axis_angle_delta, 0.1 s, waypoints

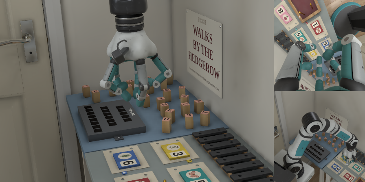R 432 -249 209, 0 0 -100, 0 100 0, 27, tips 0 -28 147, 26 -9 108, 11 14 146, -10 14 146, -26 -8 108. Camera 107 -1126 559, 33 88 -34, 93 -37 -6

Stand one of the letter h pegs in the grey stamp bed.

position: 0.0 -0.1 -2.0; gripper: 2.7; thumb: 0.0 0.0 0.0; index: 0.0 0.0 0.0; middle: 0.0 0.0 0.0; ring: 0.0 0.0 0.0; little: 0.0 0.0 0.0
